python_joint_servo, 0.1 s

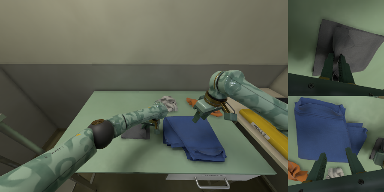R joints 68 53 -52 116 127 -134 83, 448 -266 1020, 8 3 -100, -34 94 0, 44. L joints 70 -12 -83 46 83 -117 99, 528 -2 834, 13 37 -92, -4 93 36, 13. Torso joints 340. Base. Head 0 38. Camera 152 0 1389, 79 0 -62, 0 -100 0
right.servo_j([1.181, 0.933, -0.904, 2.020, 2.209, -2.332, 1.451])
right.gripper.move(0.044)
left.servo_j([1.216, -0.208, -1.447, 0.803, 1.455, -2.040, 1.732])
left.gripper.move(0.013)
torso.move(0.340)
base.move(0.000, 0.000, 0.000)
head.move(0.001, 0.663)

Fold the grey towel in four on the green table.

left.servo_j([1.215, -0.196, -1.440, 0.823, 1.453, -2.026, 1.730])
left.gripper.move(0.023)
